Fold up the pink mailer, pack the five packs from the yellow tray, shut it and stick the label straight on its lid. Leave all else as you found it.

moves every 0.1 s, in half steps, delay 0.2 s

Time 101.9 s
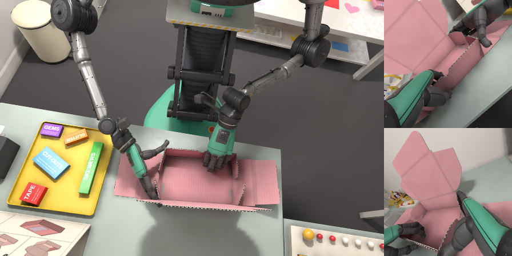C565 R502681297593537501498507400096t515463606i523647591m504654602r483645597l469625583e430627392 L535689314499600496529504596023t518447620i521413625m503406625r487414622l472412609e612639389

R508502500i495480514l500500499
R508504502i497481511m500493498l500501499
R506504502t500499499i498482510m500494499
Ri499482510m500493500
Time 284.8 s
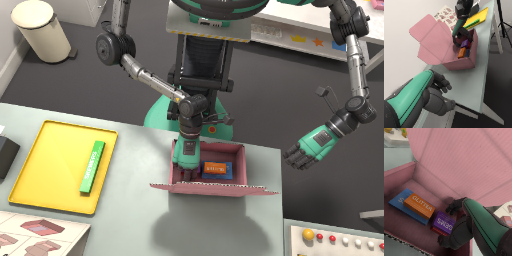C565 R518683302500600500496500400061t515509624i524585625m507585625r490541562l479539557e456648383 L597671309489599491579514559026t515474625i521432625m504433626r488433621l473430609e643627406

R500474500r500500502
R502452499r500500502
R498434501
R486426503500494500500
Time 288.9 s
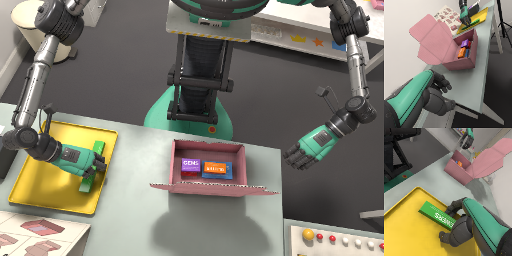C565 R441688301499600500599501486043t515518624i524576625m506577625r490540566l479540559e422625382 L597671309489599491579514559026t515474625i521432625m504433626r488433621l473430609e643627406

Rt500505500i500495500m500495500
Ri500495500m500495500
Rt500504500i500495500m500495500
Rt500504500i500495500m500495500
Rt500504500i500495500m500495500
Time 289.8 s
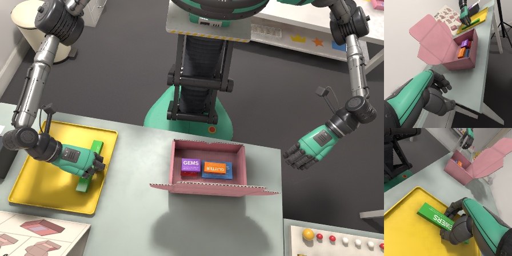C565 R441688301499600500599501486028t515524625i524567626m506568626r490540566l479540559e423625382 L597671309489599491579514559026t515474625i521432625m504433626r488433621l473430609e643627406

Rt501513497i499495499m500496498r500500497l500500497
Rt501516496i499493498m499494497
Rt501514496m499493497r500500497
R500496500t501515496i499491497m499492497r500500497l501500498
R500476500i499491498r500500497l501501498
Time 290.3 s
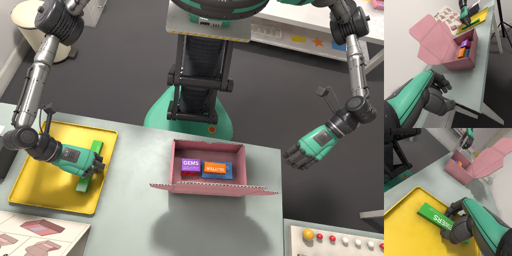C565 R441688301499600500599501486025t515526624i524566626m506567625r490540564l479540557e423625382 L597671309489599491579514559026t515474625i521432625m504433626r488433621l473430609e643627406

R500450500i499492498m500492498r500500497l500501498
R507432502
R518426502r500500497l500500498
R529440504
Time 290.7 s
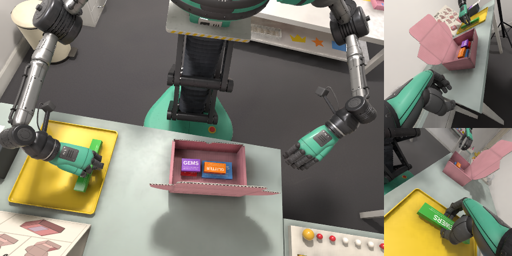C565 R440683301499600500599501486025t515526624i523566625m506566625r490540560l479540555e421624383 L597671309489599491579514559026t515474625i521432625m504433626r488433621l473430609e643627406

R534458504
R525480503r499501499l500501498
hold
hold
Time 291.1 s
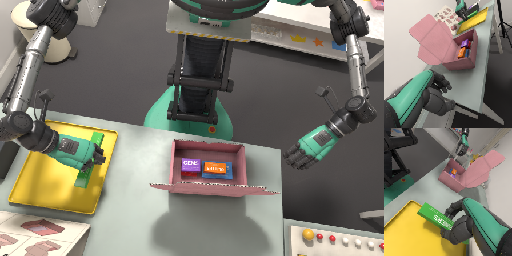C565 R446671302499600500599501486025t515526624i523566625m506566626r491540558l479540553e419622384 L597671309489599491579514559026t515474625i521432625m504433626r488433621l473430609e643627406

Rr500501499
R503500501
R510498503499508498500
R519496504500518500500r500502499
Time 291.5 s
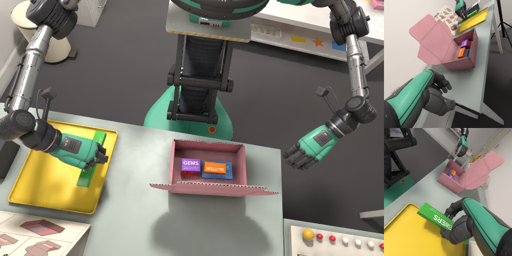C565 R447670302499600500599501486025t515526624i523566625m506566626r490541557l478541551e419622384 L597671309489599491579514559026t515474625i521432625m504433626r488433621l473430609e643627406

R527492505500530500500
R534490506500536500500e483494534
R539490507500540500500
R541490506498542501500
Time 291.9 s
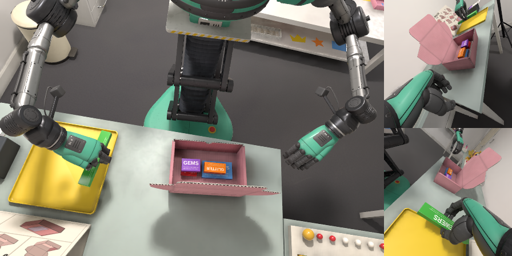C565 R450670302499600500597501475025t515526624i523566625m506566626r490543556l478541551e418622388 L597671309489599491579514559026t515474625i521432625m504433626r488433621l473430609e643627406

R541490506497542499500
R541490506499542498500
R541490508499542498500
R541490508500542500500
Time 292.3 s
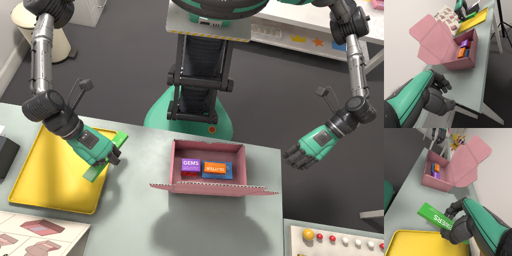C565 R458668304499600500585501448025t515526624i523566625m506566626r490543556l478541551e414621394 L597671309489599491579514559026t515474625i521432625m504433626r488433621l473430609e643627406

R541490508500542500500
R543490505500542500500
R555494505500542500500
R572494503500542500500
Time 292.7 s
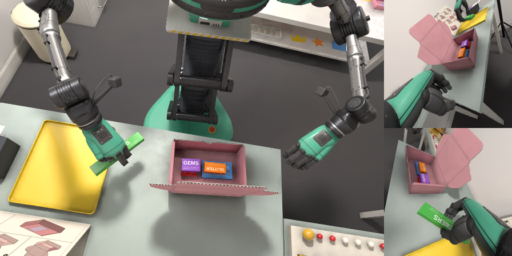C565 R467666305499600500566500425025t515526624i523566625m506566626r490543556l478541551e414622397 L597671309489599491579514559026t515474625i521432625m504433626r488433621l473430609e643627406

R594496499499540498500
R611500494500538500500
R621502491498534501500
R622502490498532501500
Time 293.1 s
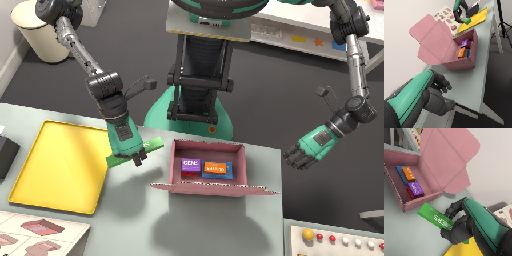C565 R481665305500600500542500409025t515526624i523566625m506566626r490543556l478541551e420629394 L597671309489599491579514559026t515474625i521432625m504433626r488433621l473430609e643627406

R623504492500530500500
R623502492500530500500
R621502493498530501500
R617506492498530501500
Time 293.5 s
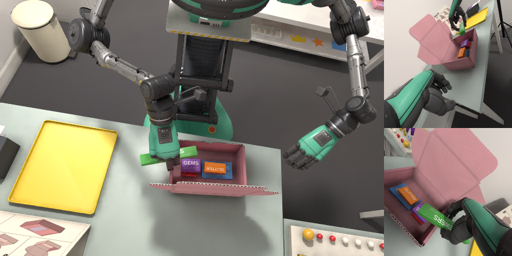C565 R506665303500600500519500402025t515526624i523566625m506566626r490543556l478541551e440641383 L597671309489599491579514559026t515474625i521432625m504433626r488433621l473430609e643627406

R594524494500524500500
R565542497500516500500
R532552499
R509552501
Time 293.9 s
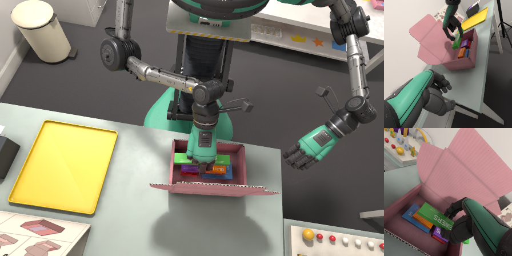C565 R529667302500600500499500400025t515526624i523566625m506566626r490543556l478541551e463645375 L597671309489599491579514559026t515474625i521432625m504433626r488433621l473430609e643627406

R498542501
R498528501
R500514500
hold
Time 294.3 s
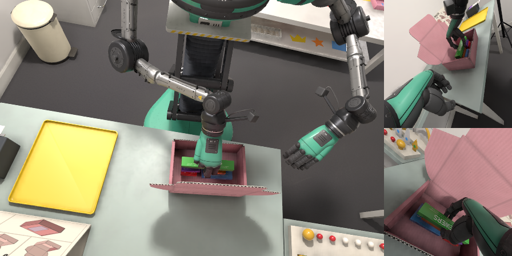C565 R533677301500600500496500400025t515526624i523566625m506566626r490543556l478541551e466646377 L597671309489599491579514559026t515474625i521432625m504433626r488433621l473430609e643627406

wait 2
Rt500508498i500496499m500496498
Rt500501500i500500501m500499500
Rt500499500i500501500m500501500
Rt500499500i500502500m500502500
Rt500498500i500502499m500503500
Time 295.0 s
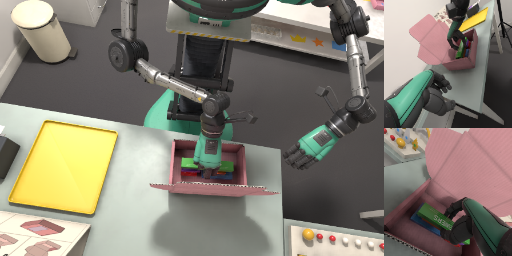C565 R533679301500600499496499400027t515525624i524567626m506566625r490543556l478541551e466647377 L597671310489599491579514559026t515474625i521432625m504433626r488433621l473430609e643627406

Rt500498500i500503500m500503500
Rt500492500i500508500m500509500r500498504l500500502
Rt500491500i500510500m500510500r500499503l500499503
Rt500493500r500498507l501498506
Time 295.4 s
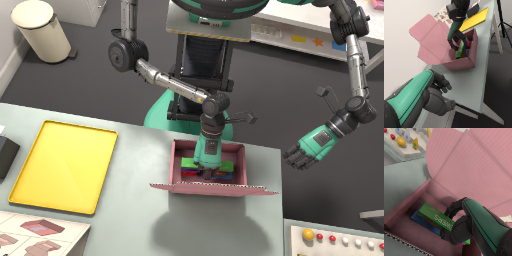C565 R533679301500600500496500400032t515522624i524570625m506570626r490543556l478541551e466647377 L597671309489599491579514559026t515474625i521432625m504433626r488433621l473430609e643627406

hold
Rr500500504l500500503
Rr500500502l500500502
R500492500r500500502l500500502e497496493 L497498499501498504500
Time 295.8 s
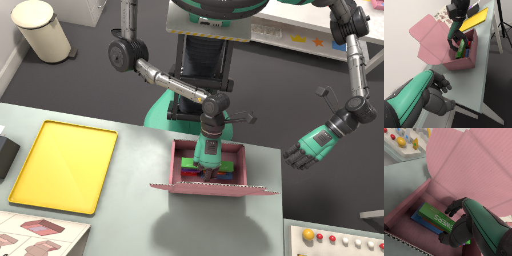C565 R533679301500600500496500400049t515514624i524579625m506579626r490541563l479539557e466647377 L597671309489599491579514559026t515474625i521432625m504433626r488433621l473430609e643627406

R500482500e496496489 L494494496505496509500
R498462501 L493490492510492515500
R494442500r500499501 L490486491512490521500
R475436501494496500500 L490486491514488525500
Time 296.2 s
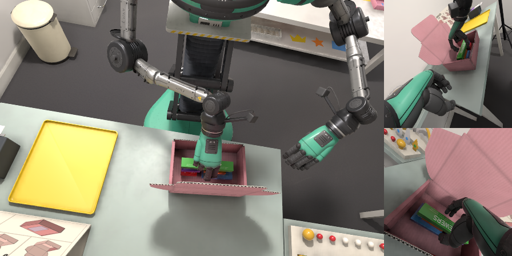C565 R533677302500600500496500400050t515514624i524579625m506579626r490541565l479539559e466646376 L596670309485599493578516561026t515474625i521432625m504433626r488433621l473430609e643628406

R441448507485490499500 L489484489514488525500
R404464513478484498500 L488486490514488525500
R383474514473482497500e366484565 L488486490514488525500
R377478514471480498500e356466578 L488486490514488525500
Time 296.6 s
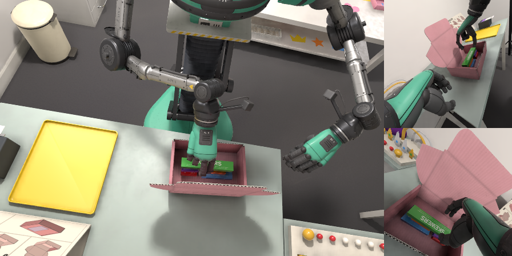C565 R525665302500600493501493400050t515514624i524579625m506579626r490540566l479540559e460645376 L594667307469595501569522569026t515474625i521432625m504433626r488433621l473430609e641630403

R375478515470480499500e356446589 L489486489514488525500
R385480513474482493500e367430591 L490488491514488525500
R399480510478484482500 L488488492514488525500
R429480503488488475500 L488486490514488525500
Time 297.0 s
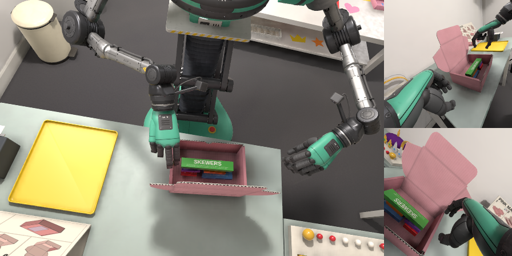C565 R500661304504596472514472405050t515514624i524579625m506579626r490540566l479540559e432639392 L591664305452588507558526577026t515474625i521432625m504433626r488433621l473430609e638633401

R463486497499494468500 L488488490516488524500
R486490490506498466500 L489488489516488524500
R494490489509500462500 L489488489514488525500
R495490491512500459500 L489488489514488525500
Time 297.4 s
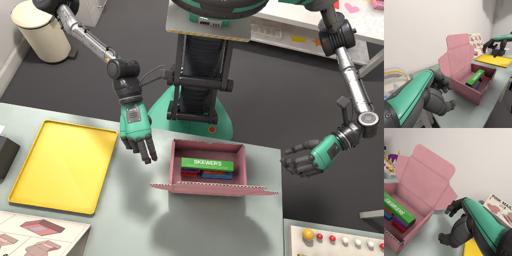C565 R489657305524591467514464408050t515514624i524579625m506579626r490540566l479540559e415625405 L588661303437577511547526584026t515474625i521432625m504433626r488433621l473430609e636635400

R493492492512500457500 L488488492513488523500
R493492492512498457500 L488488492514488525500
R495490491510498458500 L488488492514488525500
R496490489510500460500 L488488492514486525500
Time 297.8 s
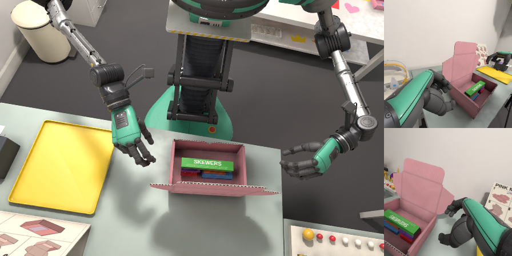C565 R488655303550583474504468405050t515514624i524579625m506579626r490540566l479540559e412620406 L585658301424564512535525590026t515474625i521432625m504433626r488433621l473430609e633638399

R496492491512500459500 L488488492514486525500
R497494493511498462500 L489490493513490523500
R495494493508500469500 L491492493511492517500
R494494496506500476500 L493494494509494512500
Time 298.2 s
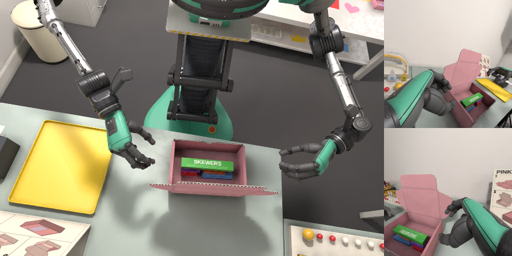C565 R489653302572567481497476403050t515514624i524579625m506579626r490540566l479540559e409615404 L582655299413548510522521595026t515474625i521432625m504433626r488433621l473430609e630640400

R497498497507500478500 L492494497507494512500
R498496494507500474500 L492492495508492516500
R500498496511500466500 L489490493512490519500
R497492493510500460500 L488488492513488523500
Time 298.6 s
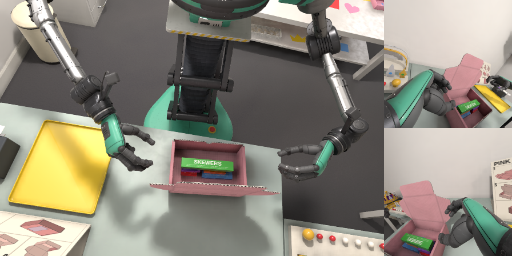C565 R488652300583554484493481402050t515514624i524579625m506579626r490540566l479540559e407609402 L580653298408538509516516597026t515474625i521432625m504433626r488433621l473430609e628642400

R497492493510500458500 L486488492514488525500
R497494493510500458500e542564516 L486488492514488525500
R500496494510498460500 L486490492514488525500
R500496494510498464500 L487492494513488523500
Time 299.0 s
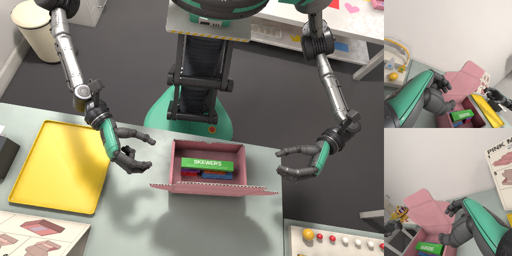C565 R488649299594530487489490401050t515514624i524579625m506579626r490540566l479540559e415625407 L577650296403523504506509599026t515474625i521432625m504433626r488433621l473430609e624644402

R500496494506500472500 L490490495511490517500
R499498498504500483500 L492494497506494511500
L497498499502498506500
hold
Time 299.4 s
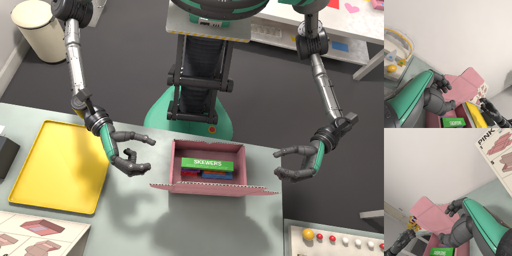C565 R488648298599509488489499401050t515514624i524579625m506579626r490540566l479540559e422635408 L575648295400509498498501600026t515474625i521432625m504433626r488433621l473430609e621647404

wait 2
Lt506498500i500494501m500499500
Lt531484496i501474500m500485503r500493502l499499500
Lt548464483i503448490m500461503r499478503l497491500
Lt545448467i505439476m500433489r497450495l492473495
